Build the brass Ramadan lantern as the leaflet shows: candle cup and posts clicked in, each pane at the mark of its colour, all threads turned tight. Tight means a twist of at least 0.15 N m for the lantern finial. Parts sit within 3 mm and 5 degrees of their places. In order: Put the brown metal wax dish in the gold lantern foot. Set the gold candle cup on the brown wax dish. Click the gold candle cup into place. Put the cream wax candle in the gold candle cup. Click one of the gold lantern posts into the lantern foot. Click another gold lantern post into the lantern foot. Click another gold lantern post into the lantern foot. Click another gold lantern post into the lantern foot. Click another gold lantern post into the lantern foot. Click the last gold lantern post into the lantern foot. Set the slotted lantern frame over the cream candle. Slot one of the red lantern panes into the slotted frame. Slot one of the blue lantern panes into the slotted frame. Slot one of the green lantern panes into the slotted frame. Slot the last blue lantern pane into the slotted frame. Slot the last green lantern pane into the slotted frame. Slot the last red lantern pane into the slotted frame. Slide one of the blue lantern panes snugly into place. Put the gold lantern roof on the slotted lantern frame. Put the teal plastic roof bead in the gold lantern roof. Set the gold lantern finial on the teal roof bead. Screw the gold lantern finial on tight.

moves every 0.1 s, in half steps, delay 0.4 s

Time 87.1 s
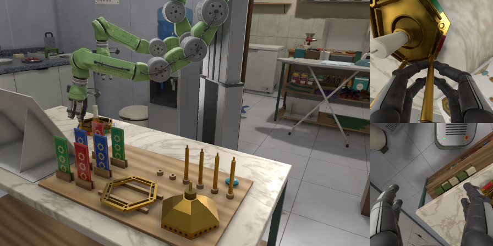C521 R395581633500600500543500410126t518426647i518574647m482574647r482426647e465544648 L390608535480598503497502400004t518509645i518489645m482495645r482504645e476556551

L503480499
L504488502
hold
hold
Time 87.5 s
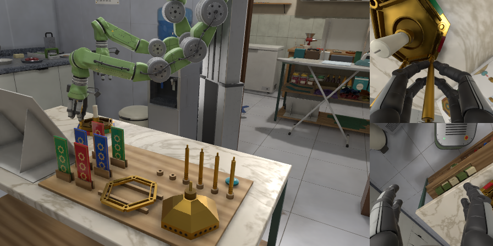C521 R394581633500600500543500410126t518426647i518574647m482574647r482426647e465544648 L390606535480598503497503400004t518510645i518490645m482495645r482504645e477556551

hold
hold
L503498499
L503498499
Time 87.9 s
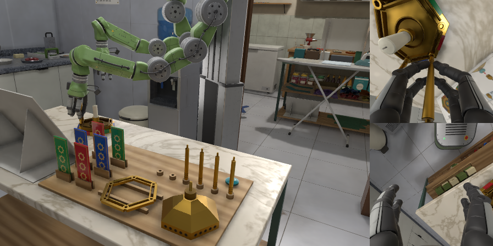C521 R394581633500600500543500410126t518426647i518574647m482574647r482426647e466544649 L390605535480598503497503400004t518510645i518490645m482495645r482504645e477556551

L503504499501500503500
L502510501502500505500
L502516501
L502516501
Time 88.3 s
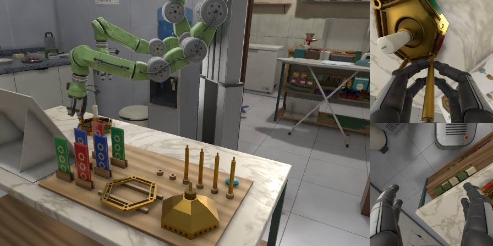C521 R394581633500600500543500410126t518426647i518574647m482574647r482426647e466544649 L390605535480598503497503400004t518510645i518490645m482495645r482504645e477556551

L503518499
L502516501
L502510501
hold
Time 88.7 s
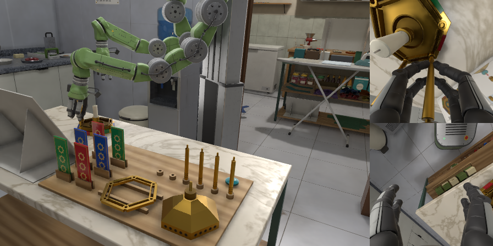C521 R394581633500600500543500410126t518426647i518574647m482574647r482426647e466544649 L390608535478597504497504400004t518510645i518490645m482495645r482504645e478558551

hold
L504508500
L504518500
L506524500
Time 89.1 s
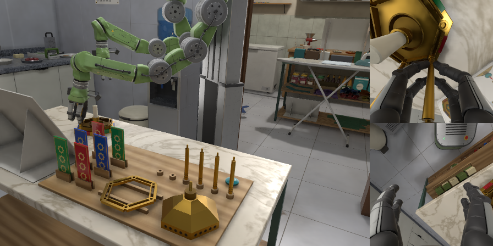C521 R394581633500600500543500410126t518426647i518574647m482574647r482426647e466544649 L390610535478597504497504400004t518510645i518490645m482495645r482504645e478558551

L506528500
L507528499
hold
hold
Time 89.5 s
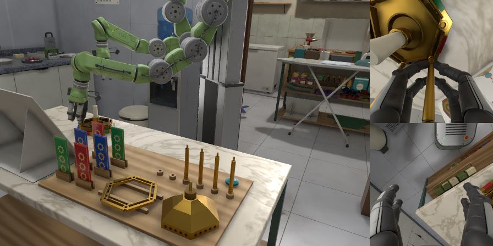C521 R395581633500600500543500410126t518426647i518574647m482574647r482426647e466544649 L390611535477597504497503400004t518509645i518490645m482495645r482504645e478558551

L504508500
L503492499
L503490499
hold
hold
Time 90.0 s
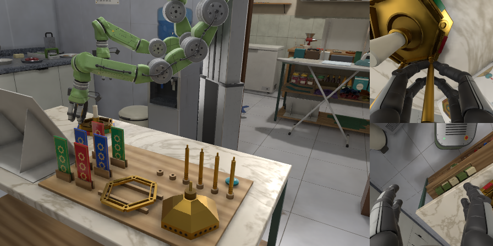C521 R395581633500600500543500410126t518426647i518574647m482574647r482426647e465544648 L390611535478597504497503400004t518509645i518489645m482495645r482504645e478558551

L503490499t500478488i500533480m500532479r500468478
L503490499t500492496i500512495m500512494r500488494
Lt500500499i500499500m500499500r500501500
Lt500501500
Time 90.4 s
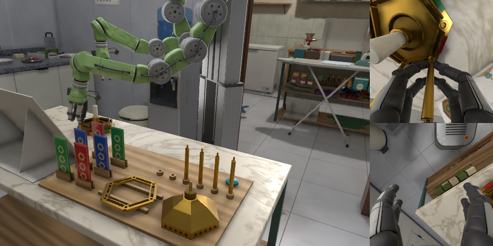C521 R394581633500600500543500410126t518426647i518574647m482574647r482426647e466544649 L390610535479598504497504400004t518509645i518489645m482495645r482504645e478558551

Lt500501500i500499500m500499500r500501500
L503494499t500502500i500499499m500499499r500501499
L503474499t500506500i500496499m500493500r500506500
L502450501t500509500i500492499m500489500r500513500
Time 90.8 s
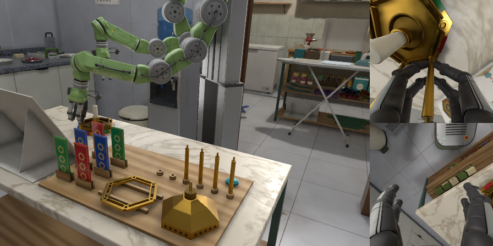C521 R394581633500600500543500410126t518426647i518574647m482574647r482426647e466544649 L390610535478597504497504400008t518511645i518487647m482493646r482506646e478558551

L502422501t500506501i500493500m500490501
L504404500i500497501m500493501
L508400497r500504501
L515414491
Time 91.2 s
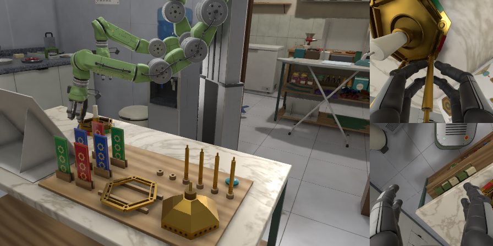C521 R394581633500600500543500410126t518426647i518574647m482574647r482426647e466544649 L390606535478597504497503400016t518515645i518484646m482489645r482509646e478557551

L538440470
L562464448
L581484434499500497500t500501500
L588492428499498497500
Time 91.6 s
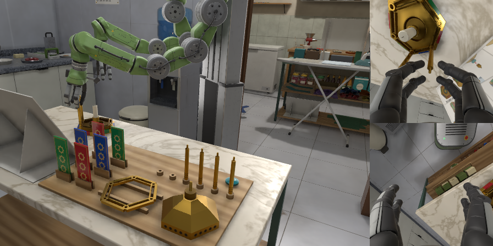C521 R394581633500600500543500410126t518426647i518574647m482574647r482426647e466544649 L390587534477597504497503400025t518520646i518479647m482480646r482520647e475551550

L588498428
L587498430
L588498428500500496500
L588498428500498496500
